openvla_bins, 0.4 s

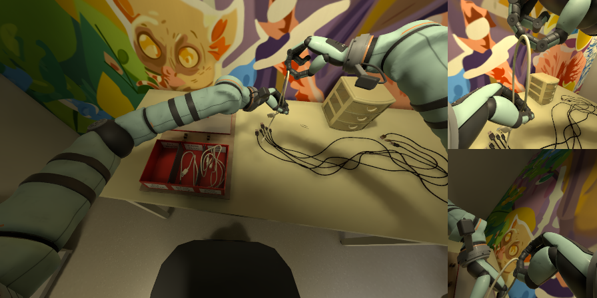R 158 -192 377, -54 24 81, -55 -83 -12, 0, tips 15 34 92, 16 44 92, 6 38 53. L 186 -118 467, 78 54 32, -37 81 -46, 0, tips 18 -34 104, 18 -44 104, 3 -43 102. Base. Head 2 44. Camera 533, -1 -55 -84

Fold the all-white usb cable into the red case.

128 132 134 121 123 131 0 128 128 128 128 128 128 128 128 128 102 120 124 135 116 134 0 128 128 128 128 128 128 128 128 128 128 128 128 128 128
